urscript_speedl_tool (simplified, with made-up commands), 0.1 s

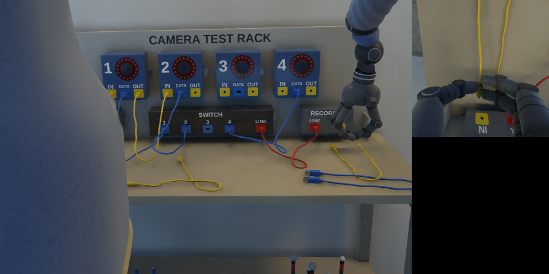R 428 448 1374, -7 99 12, -100 -6 -5, 3, tips 0 -15 160, 15 9 161, -15 12 162. Camera 1294, -1 30 95, 100 3 0

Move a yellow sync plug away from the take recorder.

speedl(in_tool([0.172, 0.041, -0.210, -0.08, 0.08, -0.46]), a=5)
rq_move(255)
set_thumb([0.000, 0.000, 0.000])
set_index([0.000, 0.000, 0.000])
set_middle([0.000, 0.000, 0.000])
